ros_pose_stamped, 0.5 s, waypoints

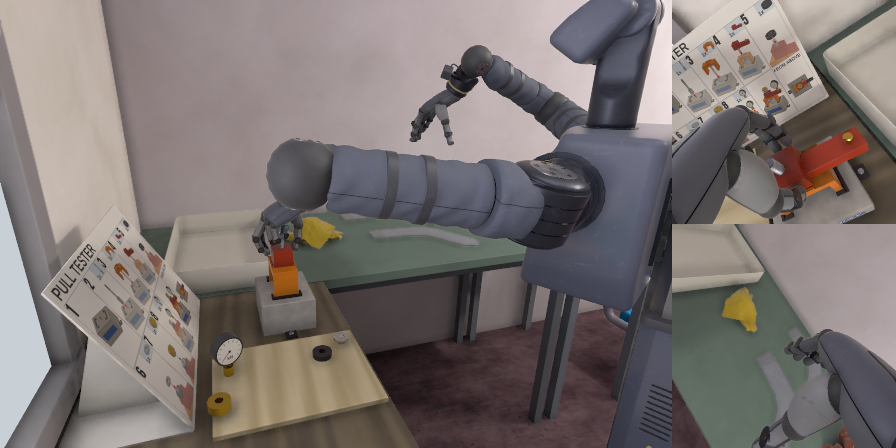R 500 -169 366, 0 0 -100, 100 0 0, 96, tips 15 -12 123, 21 106 124, 4 106 125, -13 107 122, -28 104 102. L 563 313 170, 13 -6 -99, -47 -88 -1, 47, tips 15 -15 124, 24 -78 126, 6 -77 125, -10 -41 60, -22 -40 55. Base. Camera -125 812 505, 68 -66 -32, -70 -71 -1
right_pose: {position: {x: 0.4999, y: -0.1692, z: 0.3656}, orientation: {x: -0.708, y: -0.707, z: 0.000, w: 0.000}}
right_gripper: {position: 0.0960}
right_thumb: {thumb_x: 0.0149, thumb_y: -0.0120, thumb_z: 0.1231}
right_index: {index_x: 0.0211, index_y: 0.1056, index_z: 0.1242}
right_middle: {middle_x: 0.0039, middle_y: 0.1063, middle_z: 0.1253}
right_ring: {ring_x: -0.0125, ring_y: 0.1067, ring_z: 0.1216}
right_little: {little_x: -0.0281, little_y: 0.1044, little_z: 0.1022}
left_pose: {position: {x: 0.5633, y: 0.3132, z: 0.1696}, orientation: {x: 0.967, y: -0.243, z: 0.072, w: 0.011}}
left_gripper: {position: 0.0474}
left_thumb: {thumb_x: 0.0151, thumb_y: -0.0150, thumb_z: 0.1245}
left_index: {index_x: 0.0235, index_y: -0.0777, index_z: 0.1258}
left_middle: {middle_x: 0.0061, middle_y: -0.0770, middle_z: 0.1253}
left_ring: {ring_x: -0.0103, ring_y: -0.0413, ring_z: 0.0601}
left_little: {little_x: -0.0220, little_y: -0.0403, little_z: 0.0546}
base: {forward: 0.0000, left: 0.0000, turn_left: 0.000}

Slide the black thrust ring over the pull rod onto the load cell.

right_pose: {position: {x: 0.4998, y: -0.1692, z: 0.3658}, orientation: {x: -0.708, y: -0.707, z: 0.000, w: 0.000}}
left_pose: {position: {x: 0.5626, y: 0.3136, z: 0.1893}, orientation: {x: 0.967, y: -0.243, z: 0.072, w: 0.011}}
left_gripper: {position: 0.0463}
left_thumb: {thumb_x: 0.0155, thumb_y: -0.0155, thumb_z: 0.1245}
left_index: {index_x: 0.0235, index_y: -0.0768, index_z: 0.1258}
left_middle: {middle_x: 0.0060, middle_y: -0.0764, middle_z: 0.1253}
left_ring: {ring_x: -0.0103, ring_y: -0.0406, ring_z: 0.0652}
left_little: {little_x: -0.0220, little_y: -0.0403, little_z: 0.0576}
